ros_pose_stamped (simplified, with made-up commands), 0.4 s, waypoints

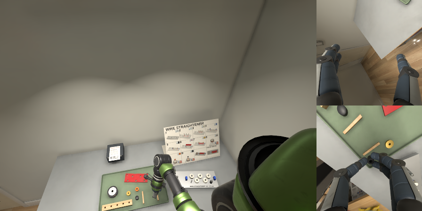R 417 -224 887, 2 0 -100, 62 -79 2, 7, tips 0 -12 145, 12 12 146, -12 13 146. L 401 278 1104, 73 12 -67, -66 -12 -74, 126, tips 0 75 145, 12 -74 147, -12 -74 147. Base. Camera 105 -43 1838, 67 -39 -63, -51 -86 0
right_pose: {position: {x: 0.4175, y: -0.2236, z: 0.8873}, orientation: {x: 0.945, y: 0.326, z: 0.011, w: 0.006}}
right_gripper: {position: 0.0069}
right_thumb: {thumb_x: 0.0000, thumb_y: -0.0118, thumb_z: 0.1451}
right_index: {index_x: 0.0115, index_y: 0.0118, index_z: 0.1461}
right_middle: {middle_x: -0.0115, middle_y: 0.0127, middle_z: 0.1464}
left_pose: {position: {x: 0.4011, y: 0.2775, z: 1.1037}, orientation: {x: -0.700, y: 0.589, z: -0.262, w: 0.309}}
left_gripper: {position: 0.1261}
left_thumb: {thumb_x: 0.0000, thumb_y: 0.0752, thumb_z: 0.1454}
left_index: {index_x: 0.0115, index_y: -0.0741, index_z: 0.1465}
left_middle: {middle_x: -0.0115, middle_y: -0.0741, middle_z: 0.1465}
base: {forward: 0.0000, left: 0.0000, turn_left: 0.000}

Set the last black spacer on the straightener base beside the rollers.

right_pose: {position: {x: 0.4338, y: -0.3208, z: 0.8814}, orientation: {x: 0.837, y: 0.542, z: 0.051, w: 0.065}}
right_gripper: {position: 0.0000}
right_thumb: {thumb_x: 0.0000, thumb_y: -0.0078, thumb_z: 0.1441}
right_index: {index_x: 0.0115, index_y: 0.0110, index_z: 0.1455}
right_middle: {middle_x: -0.0115, middle_y: 0.0077, middle_z: 0.1453}
left_pose: {position: {x: 0.4012, y: 0.2771, z: 1.1038}, orientation: {x: -0.700, y: 0.589, z: -0.262, w: 0.309}}
base: {forward: 0.0004, left: 0.0002, turn_left: 0.000}
